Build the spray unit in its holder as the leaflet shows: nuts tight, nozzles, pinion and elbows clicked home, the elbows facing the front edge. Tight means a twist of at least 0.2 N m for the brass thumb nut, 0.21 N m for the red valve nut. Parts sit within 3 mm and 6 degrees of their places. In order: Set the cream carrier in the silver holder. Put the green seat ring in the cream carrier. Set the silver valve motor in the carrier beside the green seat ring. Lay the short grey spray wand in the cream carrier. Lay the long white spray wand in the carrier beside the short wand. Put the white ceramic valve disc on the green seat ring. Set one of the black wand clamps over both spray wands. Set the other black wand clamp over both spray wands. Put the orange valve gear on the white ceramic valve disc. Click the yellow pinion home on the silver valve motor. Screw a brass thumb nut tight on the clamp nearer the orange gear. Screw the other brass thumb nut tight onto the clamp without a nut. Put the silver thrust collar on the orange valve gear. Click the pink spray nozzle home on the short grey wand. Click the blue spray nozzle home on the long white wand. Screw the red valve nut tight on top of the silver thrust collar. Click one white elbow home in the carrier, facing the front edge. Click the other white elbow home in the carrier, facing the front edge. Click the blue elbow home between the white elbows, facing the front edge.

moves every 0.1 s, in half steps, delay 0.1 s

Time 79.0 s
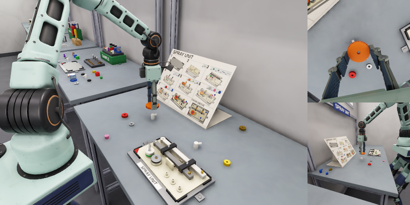C529 R493608448500600501522501403058e430491408

R496494394499508502500
R496494394497510500500
R495496393497510500500
R496496394499508502500e499470446
R496494394500508500500
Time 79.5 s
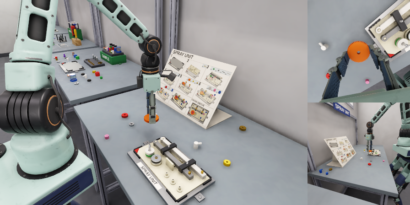C529 R492607419500600501514501401058e430480392

R495496395498508499500
R495498395497508500500
R495502404497508500500
R499512431
R500520460497502500500
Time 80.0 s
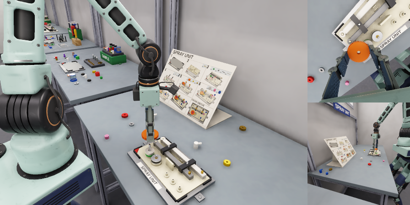C529 R491606391500600501506501400058e431473375

R500516482
hold
R500500500
hold
hold
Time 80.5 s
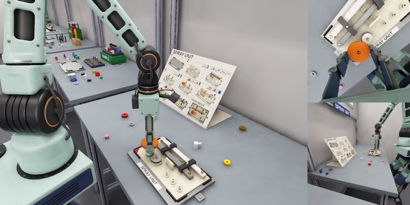C529 R491609385500600500506500400058e433473376

hold
hold
R500502503
R500510503
R500516500
R501526498
